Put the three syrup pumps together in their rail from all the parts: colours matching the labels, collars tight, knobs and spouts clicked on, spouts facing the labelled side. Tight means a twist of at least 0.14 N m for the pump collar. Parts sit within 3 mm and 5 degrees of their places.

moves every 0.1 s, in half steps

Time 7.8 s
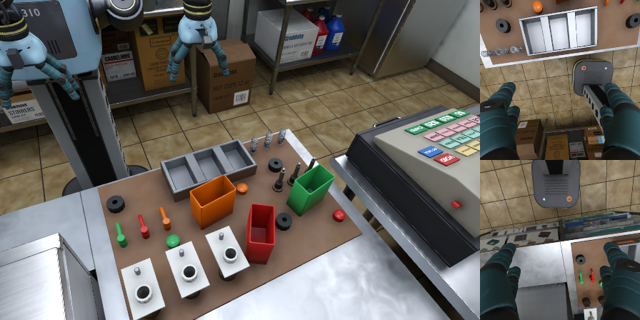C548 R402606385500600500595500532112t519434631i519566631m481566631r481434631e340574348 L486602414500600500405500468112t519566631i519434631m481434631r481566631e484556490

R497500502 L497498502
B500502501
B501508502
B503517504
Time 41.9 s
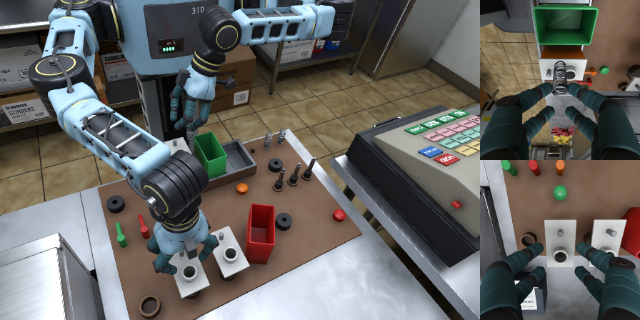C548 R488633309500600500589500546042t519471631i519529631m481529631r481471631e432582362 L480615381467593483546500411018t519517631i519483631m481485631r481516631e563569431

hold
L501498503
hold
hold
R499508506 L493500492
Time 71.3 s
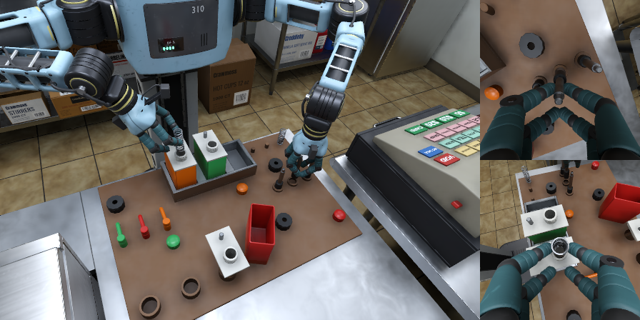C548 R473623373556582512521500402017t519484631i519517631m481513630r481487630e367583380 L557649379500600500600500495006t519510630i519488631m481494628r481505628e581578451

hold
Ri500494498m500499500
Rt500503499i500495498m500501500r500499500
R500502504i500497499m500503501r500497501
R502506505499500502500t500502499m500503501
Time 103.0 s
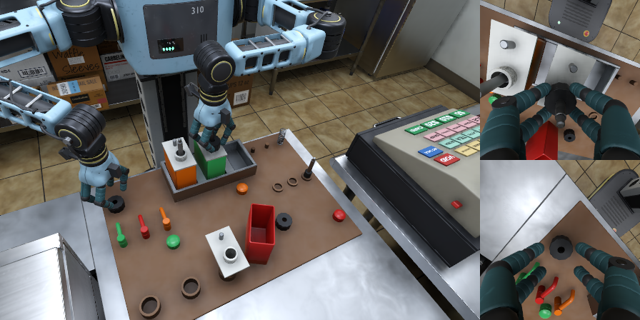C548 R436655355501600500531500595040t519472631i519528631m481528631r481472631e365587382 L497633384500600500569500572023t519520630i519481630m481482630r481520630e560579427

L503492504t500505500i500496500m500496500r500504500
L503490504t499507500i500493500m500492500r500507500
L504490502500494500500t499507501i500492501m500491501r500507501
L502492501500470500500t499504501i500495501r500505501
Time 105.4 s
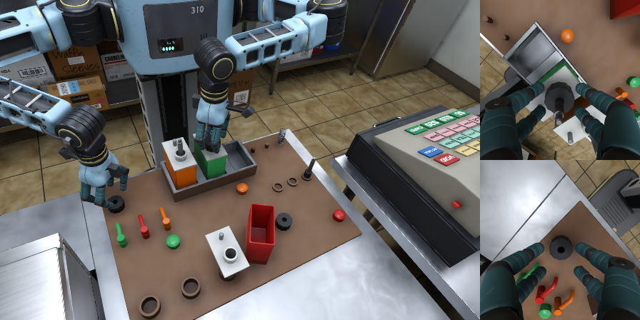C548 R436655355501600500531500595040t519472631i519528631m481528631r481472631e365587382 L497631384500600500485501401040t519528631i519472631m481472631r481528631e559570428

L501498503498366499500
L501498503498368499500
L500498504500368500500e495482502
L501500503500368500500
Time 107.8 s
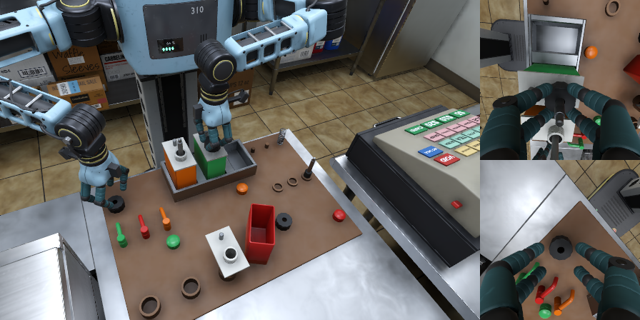C548 R436655355501600500531500595040t519472631i519528631m481528631r481472631e365587382 L497632384500600500543500410017t519516628i519483629m481485629r481516630e559568428

L503506504501638498500
L504506502500636500500
L504506502500638500500
L504506502500638500500
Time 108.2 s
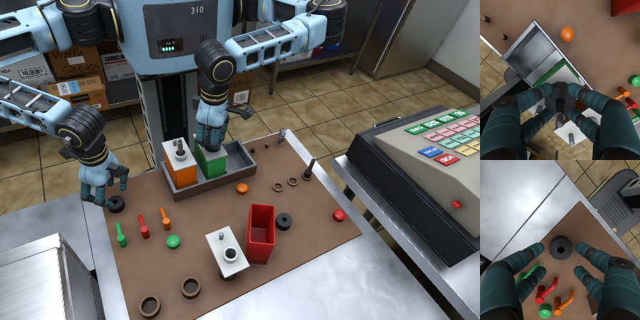C548 R436655355501600500531500595040t519472631i519528631m481528631r481472631e365587382 L497632384500600501464500407017t519516628i519483629m481485629r481516629e559571428

L502506501498638499500
L502506501498636499500
L502506501500636500500
L502506501500636500500e499508497
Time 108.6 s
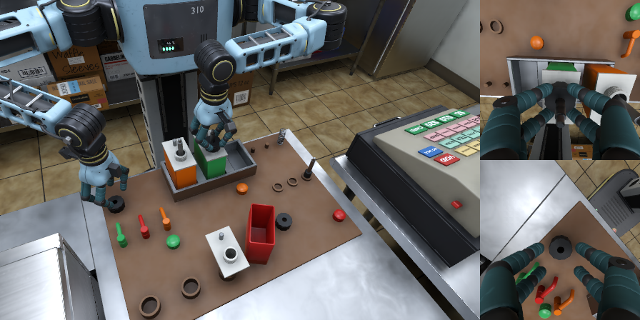C548 R436655355501600500531500595040t519472631i519528631m481528631r481472631e365587382 L497633384500600501408500461017t519516628i519483629m481485629r481516629e559573428

L502506501500638500500
L502506501500638500500
L502506501500638500500
L501506503500638500500
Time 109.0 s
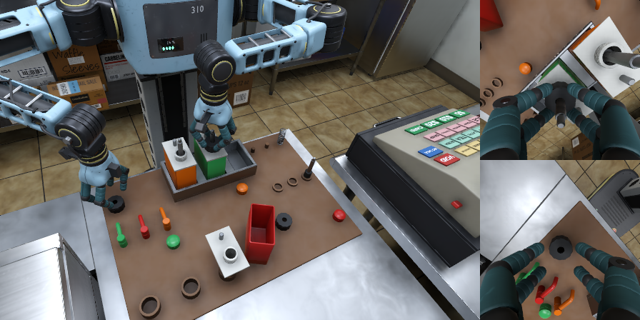C548 R436655355501600500531500595040t519472631i519528631m481528631r481472631e365587382 L497633384501600501408501539017t519516628i519483629m481485629r481516629e559574427

L501506503499638502500
L501506503499638502500t499481491m501532480r501465477
L501506503500636500500
L501506503500636500500
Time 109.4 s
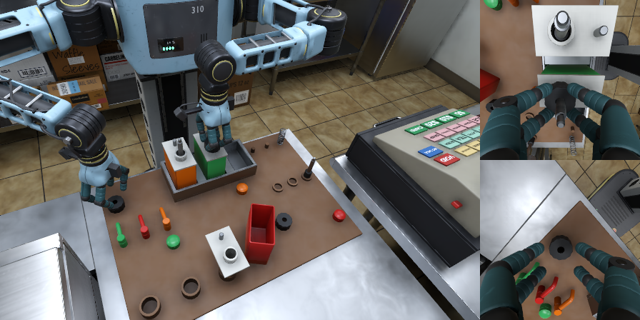C548 R436655355501600500531500595040t519472631i519528631m481528631r481472631e365587382 L497633384501600500464501593017t519516628i519483629m481485629r481516629e560576427

L501506503502638501500
L501506503502638501500
L501506503502636501500
L501506503500622500500
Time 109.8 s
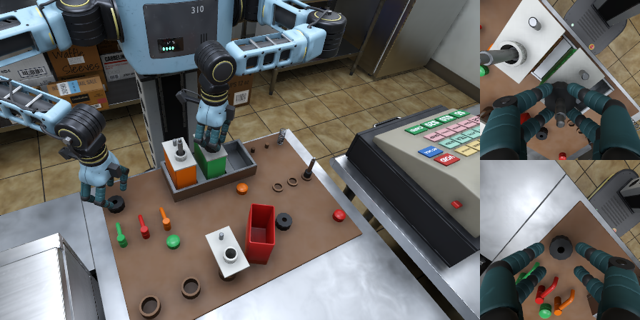C548 R436655355501600500531500595040t519472631i519528631m481528631r481472631e365587382 L497633383500600500542500591017t519516628i519483629m481485629r481516629e560578427

L501506503500602500500
L500506504501566498500
L500506504503534499500
hold
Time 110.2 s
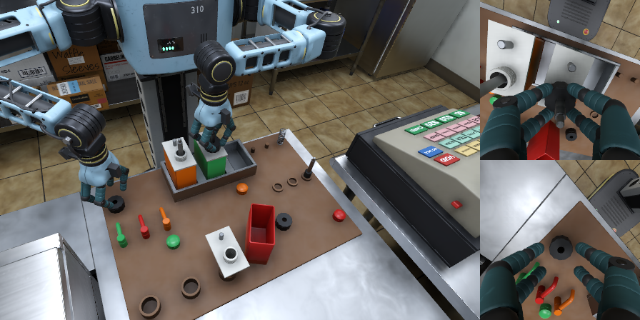C548 R436655355501600500531500595040t519472631i519528631m481528631r481472631e365587382 L497633383501600500572500570017t519516628i519483629m481485629r481516629e560579427

Li501535479m501532481r501465478
hold
L500504504500502500500
Lt499490496i501519491m501518492r501481491
Lt500499500i500499500m500500499r500500499
Lt500502500i500498500m500498500r500502500
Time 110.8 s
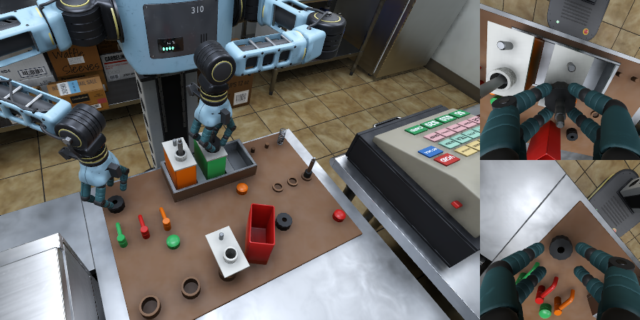C548 R436655355501600500531500595040t519472631i519528631m481528631r481472631e365587382 L497633384501600500572500569021t519518629i519481629m481483629r481518629e560579427

Lt500503500i500496500m500497500r500503500
L501502503t500507501i500494501m500493501r500508501
Lt499509502i500492502m500490502r500510502
Lt499509502i500491502m500489502r500510502
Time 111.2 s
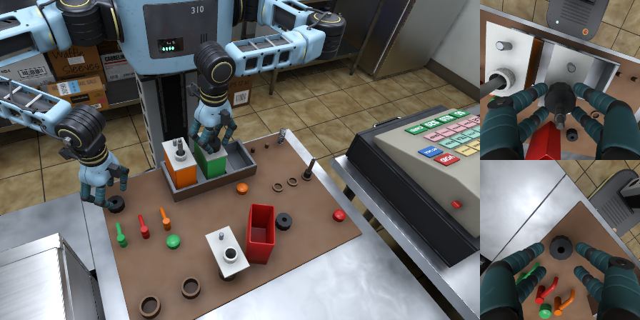C548 R436655355501600500531500595040t519472631i519528631m481528631r481472631e365587382 L497633384501600500572499569035t519526630i519475631m481475630r481526631e560579427

Lt499503501i500495501m500494501r500505501
Li500498500m500498500r500501500
L503496504
L503492504
L501490503
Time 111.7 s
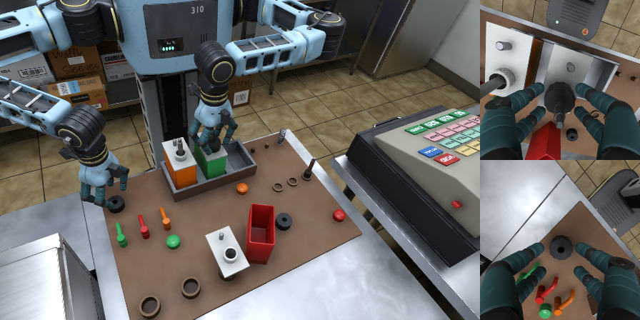C548 R436655355501600500531500595040t519472631i519528631m481528631r481472631e365587382 L497633384501600500573499569040t518528631i519472631m481472631r481528631e560579427

L501492503500484500500
L501494503500458500500
L501496503500424500500e501486503
L501498503498396499500
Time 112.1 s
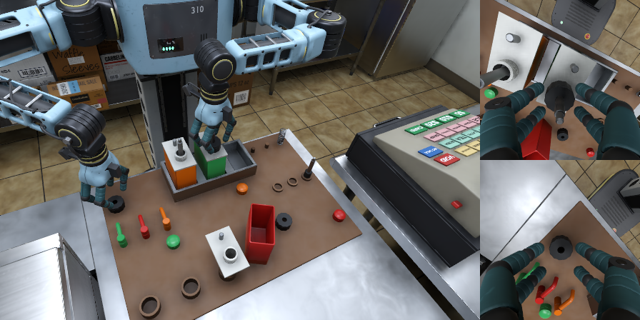C548 R436655355501600500531500595040t519472631i519528631m481528631r481472631e365587382 L497632384501600501556499583040t518528631i519472631m481472631r481528631e560578427

L501500503498376499500
L501500503500368500500
L501498503499366502500
L501498503497366501500
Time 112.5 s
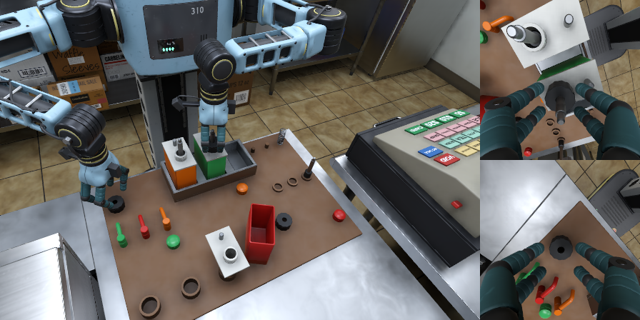C548 R436655355501600500531500595040t519472631i519528631m481528631r481472631e365587382 L497632384500600501484499599040t518528631i519472631m481472631r481528631e560576427

L503500504498366499500
L501500503500366500500
L501500503500366500500
L501498503500366500500
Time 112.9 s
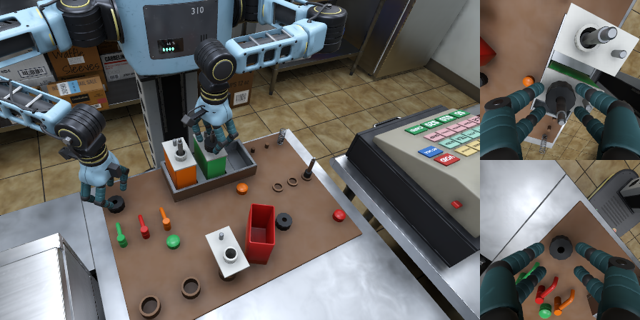C548 R436655355501600500531500595040t519472631i519528631m481528631r481472631e365587382 L497632384500600501418500557040t518528631i519472631m481472631r481528631e560575428

L501498503498366499500
L501498503498364499500
L501500503498364499500
L501500503498366499500e497484501
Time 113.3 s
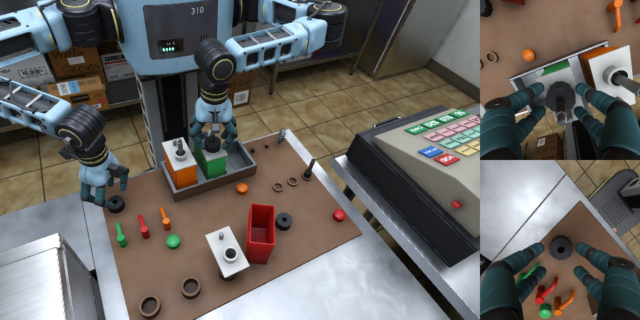C548 R436655355501600500531500595040t519472631i519528631m481528631r481472631e365587382 L497632384501600500402501480040t518528631i519472631m481472631r481528631e559573428

L501500503500366500500
L500498504500366500500
L501498503500366500500
L501500503498366499500
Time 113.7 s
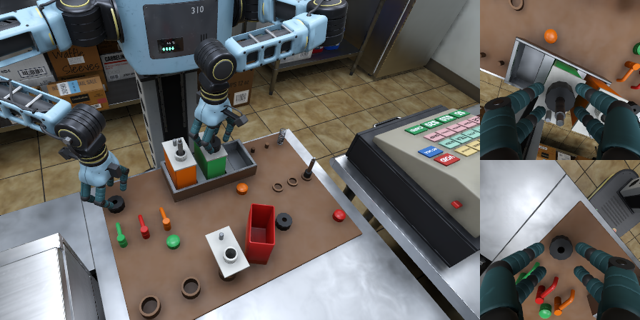C548 R436655355501600500531500595040t519472631i519528631m481528631r481472631e365587382 L497632384500600501438501422040t518528631i519472631m481472631r481528631e559570428

L501500503498366499500
L501498503498366499500e495480502
L501498503500366500500
L501498503500364500500
